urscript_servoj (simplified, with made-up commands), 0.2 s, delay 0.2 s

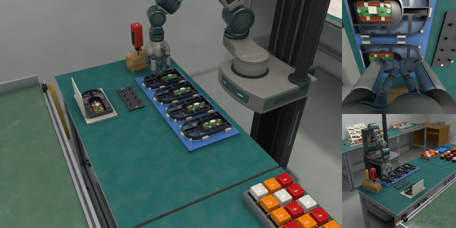R joints 103 -87 23 115 0 41 31, 366 -257 867, 1 0 -100, 69 -73 0, 6, tips 0 -12 158, 13 0 157, 0 13 157, -13 0 157. Torso joints 581. Base. Camera 936 941 1675, -37 -69 -62, -88 47 -1
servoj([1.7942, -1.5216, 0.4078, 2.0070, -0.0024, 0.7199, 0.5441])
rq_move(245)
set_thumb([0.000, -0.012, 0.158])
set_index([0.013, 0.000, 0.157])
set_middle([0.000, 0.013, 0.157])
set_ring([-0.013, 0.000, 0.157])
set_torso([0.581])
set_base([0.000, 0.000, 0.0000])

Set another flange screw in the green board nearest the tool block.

servoj([1.9228, -1.5946, 0.2625, 2.2372, -0.0048, 0.6421, 0.4899])
rq_move(255)
set_thumb([0.000, -0.011, 0.157])
set_index([0.010, 0.000, 0.156])
set_middle([0.000, 0.010, 0.156])
set_ring([-0.011, 0.000, 0.157])
set_base([0.000, 0.000, 0.0001])
